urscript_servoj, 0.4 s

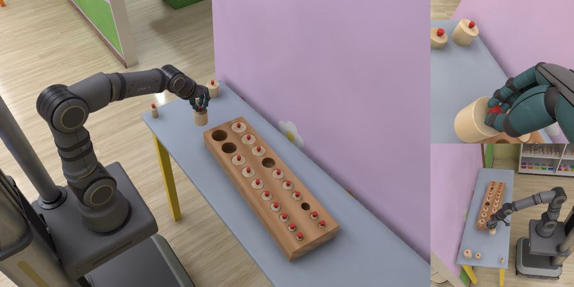R joints -8 -4 4 117 3 30 -4, 469 102 137, 1 0 -100, 97 23 1, 6, tips 13 29 104, 20 47 106, 5 48 105. Torso joints 369. Base. Camera 38 -693 939, 35 58 -74, 83 -55 -4
servoj([-0.1361, -0.0760, 0.0660, 2.0444, 0.0463, 0.5210, -0.0616])
rq_move(237)
set_thumb([0.013, 0.029, 0.104])
set_index([0.020, 0.047, 0.106])
set_middle([0.005, 0.048, 0.105])
set_torso([0.369])
set_base([0.000, 0.000, 0.0000])

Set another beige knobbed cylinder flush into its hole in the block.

servoj([-0.0092, -0.0736, -0.1073, 2.0145, 0.1357, 0.5613, -0.2235])
rq_move(255)
set_thumb([0.014, 0.036, 0.103])
set_index([0.020, 0.044, 0.105])
set_middle([0.005, 0.045, 0.104])
